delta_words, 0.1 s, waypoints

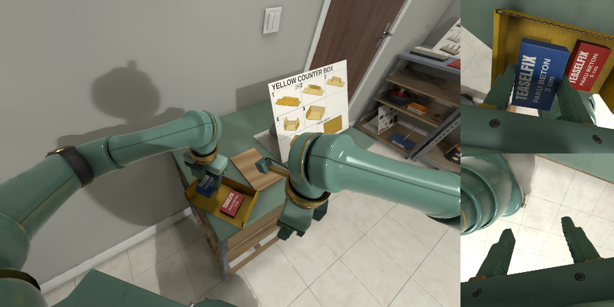R 129 398 162, 0 100 0, 46 0 89, 59. L -65 457 305, 0 100 -1, 88 0 -47, 50. Base. Head 16 47. Camera 540, 0 73 68, 100 0 0

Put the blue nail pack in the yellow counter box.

R right 1 away 1 tipaway 0 L down 30 tipright 1 close 10 B501500500 E505500
